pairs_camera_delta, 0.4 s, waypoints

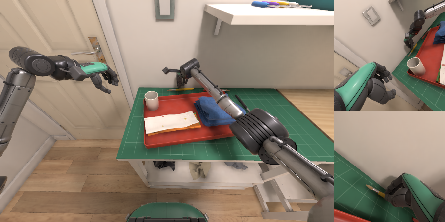R 76 -162 695, -1 57 82, -5 -82 56, 0, tips 15 43 125, 21 55 126, 4 53 126, -13 51 122, -28 53 110. L -230 -101 463, 11 48 87, -40 82 -41, 27, tips 15 -26 124, 21 -68 125, 4 -68 125, -13 -68 122, -27 -70 109. Base. Head 0 36. Camera 456, 0 -68 -73

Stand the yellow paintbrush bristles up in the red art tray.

R: position x=+0 y=+0 z=+6 rotation rx=+0.1 ry=+0.0 rz=+0.1 grip=+1 thumb thumb_x=+0 thumb_y=-5 thumb_z=-1 index index_x=+0 index_y=+1 index_z=-1 middle middle_x=+0 middle_y=+3 middle_z=+0 ring ring_x=+0 ring_y=+5 ring_z=+0 little little_x=+0 little_y=+4 little_z=+0 | L: position x=+0 y=+0 z=+0 rotation rx=-0.2 ry=-0.1 rz=+0.0 grip=-1 thumb thumb_x=+0 thumb_y=+0 thumb_z=+0 index index_x=+0 index_y=+0 index_z=+1 middle middle_x=+0 middle_y=+0 middle_z=+0 ring ring_x=+0 ring_y=+0 ring_z=+0 little little_x=+0 little_y=+0 little_z=+0 | base forward=+0 left=+0 turn_left=+0.0
